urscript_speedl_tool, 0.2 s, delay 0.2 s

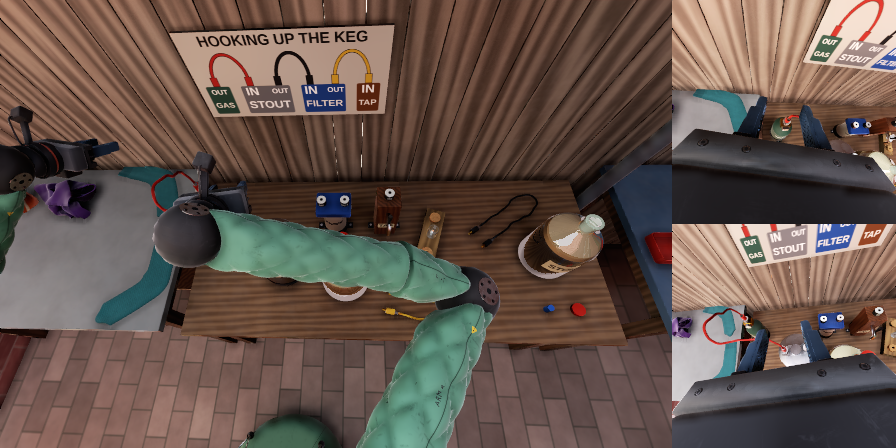R -240 511 336, -9 63 77, 99 0 12, 46. L -579 546 493, 18 61 78, 98 -1 -21, 46. Base. Camera 1125, -5 89 44, 100 5 0

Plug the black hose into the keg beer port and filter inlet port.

speedl(in_tool([0.000, 0.002, 0.000, 0.00, 0.00, 0.00]), a=5) # right
rq_move(148) # right
speedl(in_tool([0.001, 0.002, 0.000, 0.00, 0.00, 0.00]), a=5) # left
rq_move(147) # left
set_base([-0.028, -0.155, 0.04])
